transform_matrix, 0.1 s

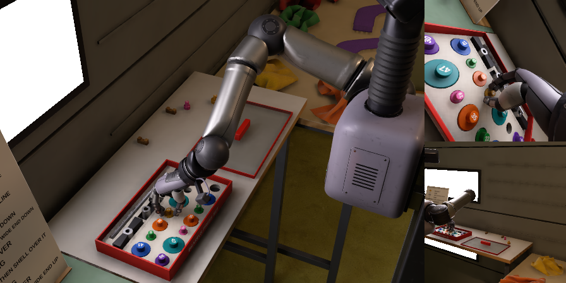R 441 139 31, 0 0 -100, 96 27 0, 19, tips 13 24 104, 20 55 105, 6 58 105, -8 34 53. Base. Camera -40 882 914, 35 -71 -61, -89 -45 0
matrix: -0.265 0.964 0.001 0.441 0.964 0.265 -0.003 0.139 -0.004 0.000 -1.000 0.031; gripper: 0.019; thumb: 0.013 0.024 0.104; index: 0.020 0.055 0.105; middle: 0.006 0.058 0.105; ring: -0.008 0.034 0.053
base: 0.000 0.000 0.000

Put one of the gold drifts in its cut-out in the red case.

matrix: -0.265 0.964 0.001 0.441 0.964 0.265 -0.003 0.139 -0.003 0.000 -1.000 0.033; gripper: 0.021; thumb: 0.012 0.023 0.104; index: 0.020 0.056 0.105; middle: 0.006 0.055 0.105; ring: -0.008 0.034 0.055
